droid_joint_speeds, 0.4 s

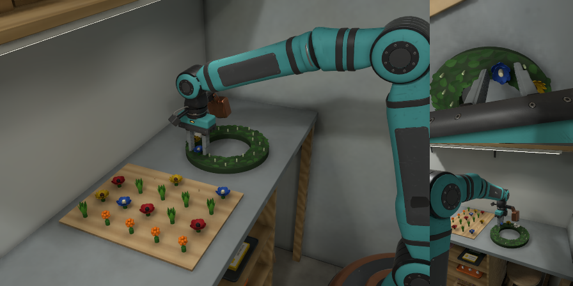R joints -8 10 100 0 69 95, 738 100 46, 0 0 -100, 100 6 0, 43. Camera 35 915 692, 53 -68 -51, -80 -60 -4

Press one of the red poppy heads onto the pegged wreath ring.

[-0.01, -0.02, -0.05, 0.00, 0.06, 0.01, 0.61]
